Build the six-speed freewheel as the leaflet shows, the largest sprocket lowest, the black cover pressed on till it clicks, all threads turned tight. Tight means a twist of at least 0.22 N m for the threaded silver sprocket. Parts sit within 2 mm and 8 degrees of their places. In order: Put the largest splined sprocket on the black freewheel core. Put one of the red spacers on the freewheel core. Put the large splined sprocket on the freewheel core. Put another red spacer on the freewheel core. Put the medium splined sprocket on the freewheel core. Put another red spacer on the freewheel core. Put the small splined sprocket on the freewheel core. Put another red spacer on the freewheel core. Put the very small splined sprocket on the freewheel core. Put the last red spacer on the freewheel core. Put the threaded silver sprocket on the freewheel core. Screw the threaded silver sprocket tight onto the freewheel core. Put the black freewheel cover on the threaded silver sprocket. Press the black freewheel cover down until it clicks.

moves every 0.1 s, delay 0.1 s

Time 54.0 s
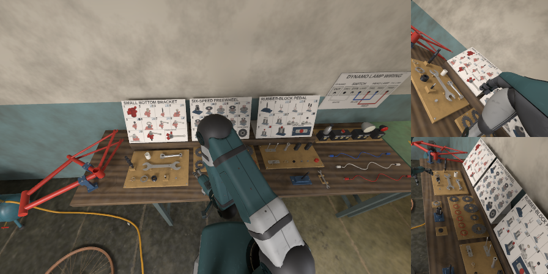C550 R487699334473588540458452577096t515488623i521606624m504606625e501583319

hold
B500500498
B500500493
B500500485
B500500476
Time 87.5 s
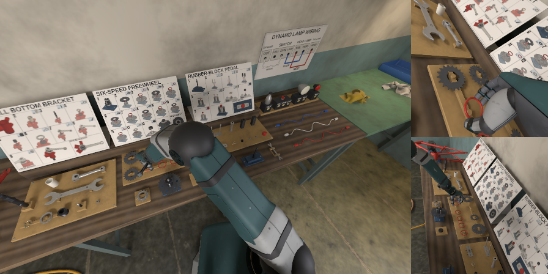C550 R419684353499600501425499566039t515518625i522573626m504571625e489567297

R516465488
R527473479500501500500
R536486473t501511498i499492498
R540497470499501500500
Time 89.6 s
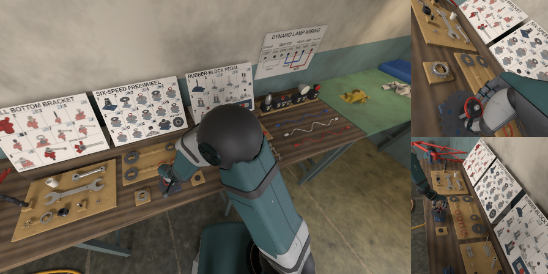C550 R451680330499600502426498567039t515518624i521573625m504571625e504549286

R500502499
hold
R501502500
R500504501
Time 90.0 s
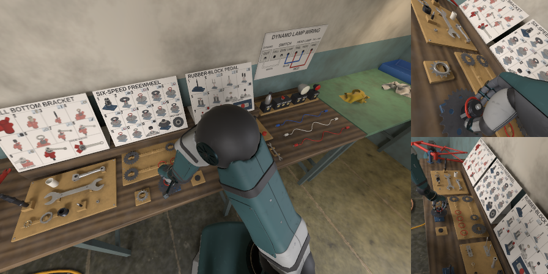C550 R451681330499600502426498567039t515518624i521572625m504571625e503549286

R500507501
R500508501
R500508500
R500505500
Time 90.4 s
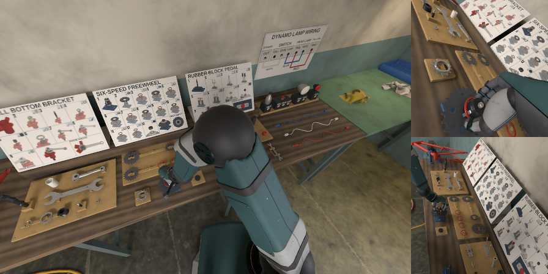C550 R451684330499600502426498567039t515517624i521572625m504571625e502551288

hold
hold
hold
Rt500506500i500496500m500499500
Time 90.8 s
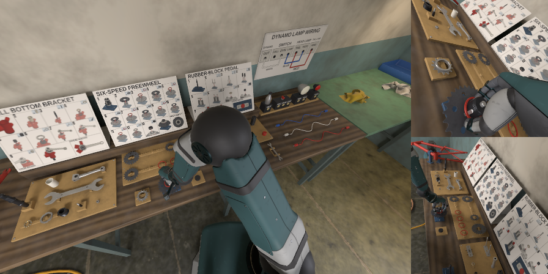C550 R451685330499600502426498567039t515517624i521572625m504571625e501552288

R500500501t500501500i500500501m500499500
Rt500498500i500502500m500502500
Rt500496500i500504500m500505500
Rt500490500i500511500m500514500
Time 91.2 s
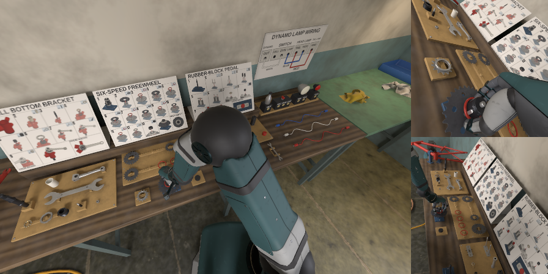C550 R451684330499600502426498567041t515516624i521573626m504571625e501552288

R500499500t500478499i500521500m500521500
R500494499t500477499i500517500m500518500
R500486500500499500500t500489499m500511500
R501477500502496498500t500501500
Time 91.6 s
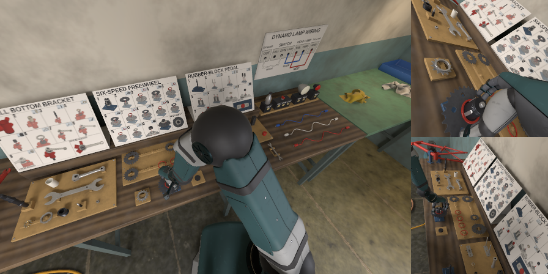C550 R451684330499600502426498567079t515497624i521592626m504591625e502551288

R502473503504493496500
R506478518506492494500t500504501
R511487534508493492500t500502500
R514496543508493492500
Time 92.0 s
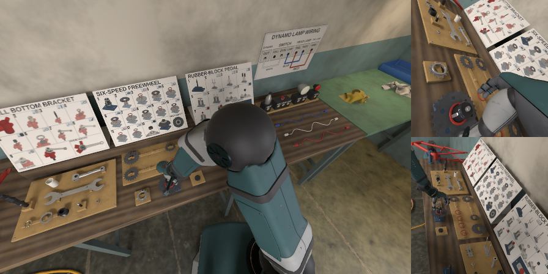C550 R452674333504600508421499561082t515498624i521594626m504594625e507546284

R515502546509493492500
R516506546510492492500
R516510546510492492500
R515513546511493493500
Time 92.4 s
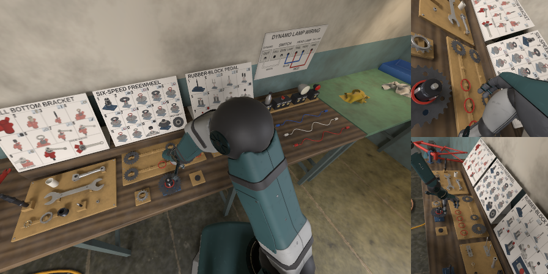C550 R458674352515597522415501552080t515499624i521594626m504595625e509549291

R514516545511493493500
R514517544511494493500
R514518544510495494500
R513517543507499496500
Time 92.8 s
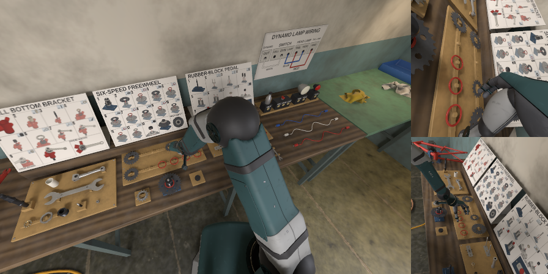C550 R465681374522589539409504542080t515499624i521594626m504595625e508559304

R512515540504502498500
R509512533502503500500
R507510525501503500500
R505507518500503500500
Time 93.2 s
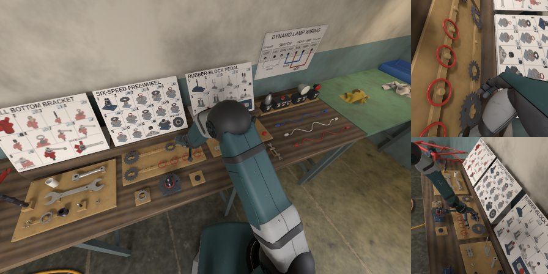C550 R469687390526587543411505544080t515499624i521594626m504595625e508568313

R504504513
R502502507
R501501502
hold
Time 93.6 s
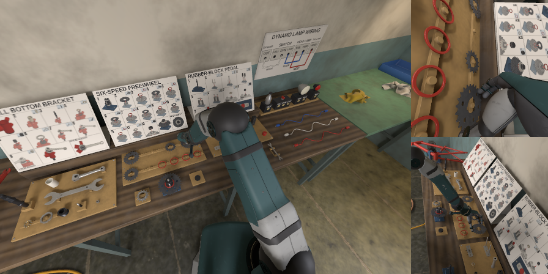C550 R470689394527587542411505546080t515499624i521594626m504595625e508570314

hold
Ri500506499m500514499
Ri501516496m500516498
Ri501516495m500514498
Ri501516494m500509499
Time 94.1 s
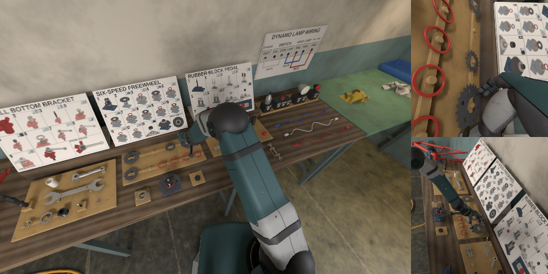C550 R470689395527587542411505546089t515499624i522601625m504605625e508570314

Ri501512495m500506500
Rm500505500
Ri500506497
Ri500504498
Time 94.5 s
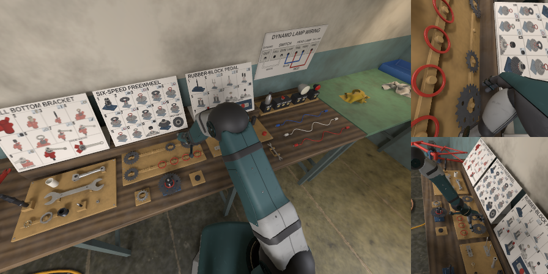C550 R470689395527587542411505546096t515499624i523620617m504616624e508570314

hold
hold
R499505503500501501500
R498510506499502501500
R498512506499502501500
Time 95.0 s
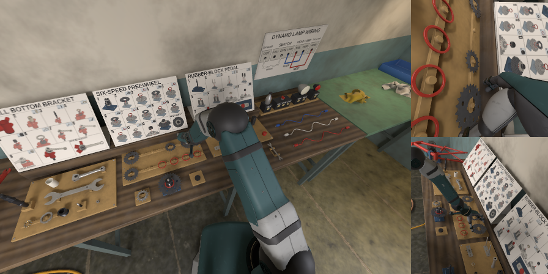C550 R470690395526587542412504547096t515498624i523623616m504616624e508571315

R499511503
R499508502
R500507500
R500504500m500501500
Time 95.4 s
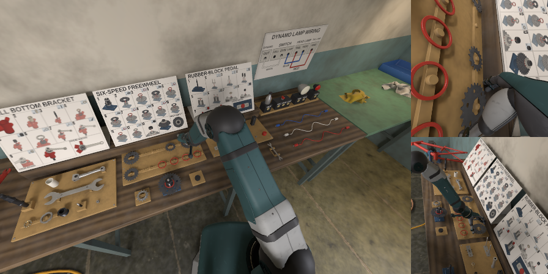C550 R470694397526587541412504548096t515498624i523623616m504616624e507575317

hold
hold
Rm500502499
Rm500488502
hold
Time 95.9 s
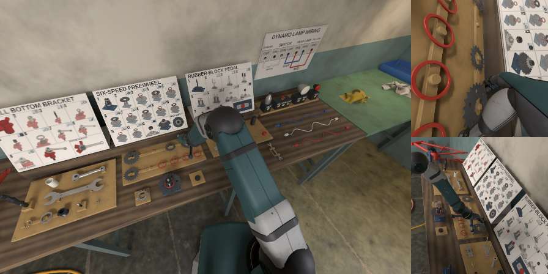C550 R470695397526587541412504548096t515498624i523623616m504616624e507575318

hold
Rt500502501
Rm501496501
Rm501497501
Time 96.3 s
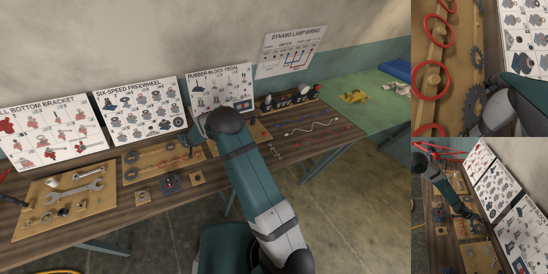C550 R470695397526587541412504548096t515497624i523623616m504608625e507575318

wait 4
Rm500493500
hold
Rm500493500
Rt500504501
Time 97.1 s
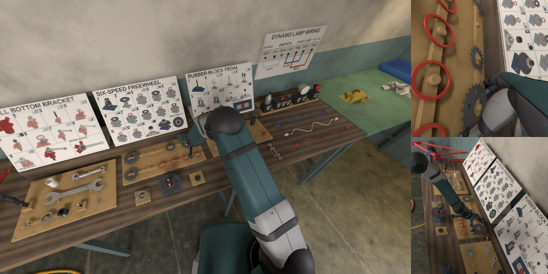C550 R470695397526587541412504548096t515497624i523623616m504607625e507575318

hold
Rm501495501
hold
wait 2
R500498500
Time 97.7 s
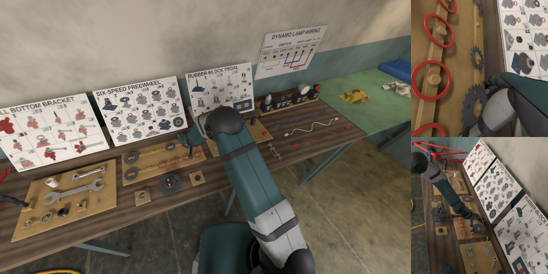C550 R470695397526587541412504548096t515496625i523623616m504606625e507575318

R499496500
R499493500
R499492500
R499494500500500500500
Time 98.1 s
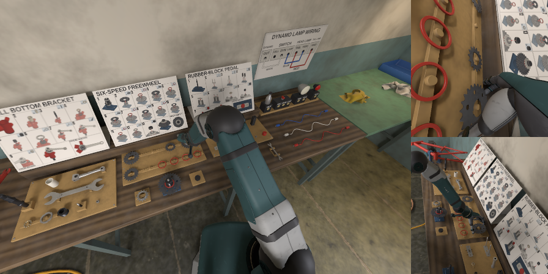C550 R469693397526587541412504548096t515496625i523623616m505606625e507574317

hold
hold
hold
R500495500
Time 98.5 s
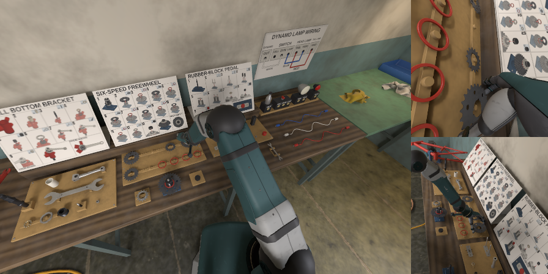C550 R469692397526587541412504548096t515496625i523623616m505606625e507574317

R500490498
R499488492500499500500
R497487484500498500500
R494484475499497500500
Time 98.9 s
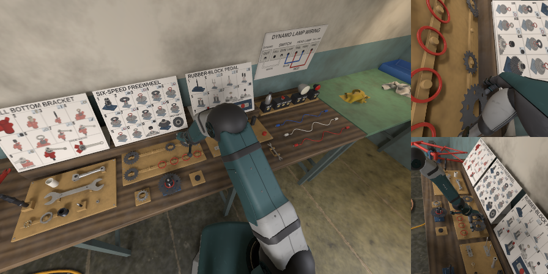C550 R468688393525587541412504547096t515496625i523623616m505606625e508569313

R491481467499496500500
R491478462499495500500
R490476458499495500500
R489478456499494500500
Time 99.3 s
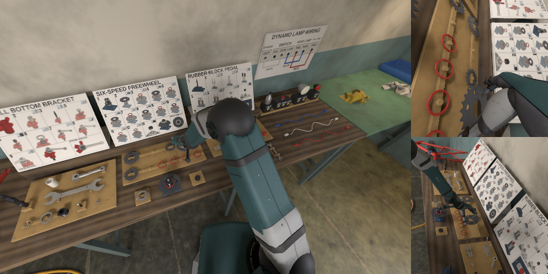C550 R465680380523588542409504542096t515496625i523623616m505606625e508561306

R488481454499493500500
R488488452499493500500
R488494451498493500500
R487499450498492500500
